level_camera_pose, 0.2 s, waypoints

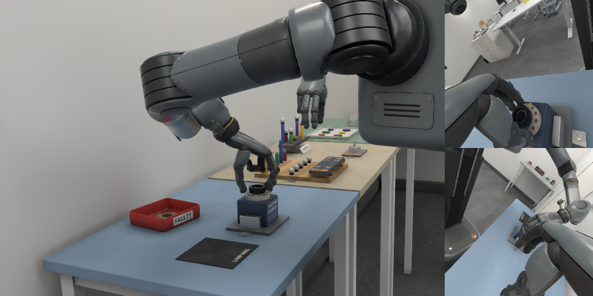R 245 208 1411, -1 100 -2, -45 -2 -89, 72, tips 16 2 124, 28 91 125, 6 91 125, -13 40 66. L 66 323 1190, 1 100 -1, -97 1 -24, 45, tips 17 -16 123, 26 -77 124, 6 -77 125, -13 -40 66. Base. Camera 420, -1 19 98, 100 4 0
R561552603499600498455498411072t500500500i500500500m500500500r500500500 L516581547501600499403501476045t500500500i500500500m500500500r500500500 B500500500

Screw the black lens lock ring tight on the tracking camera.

R561552603499600499455498411073t500499500 L517580547501600501421501439045t500501500
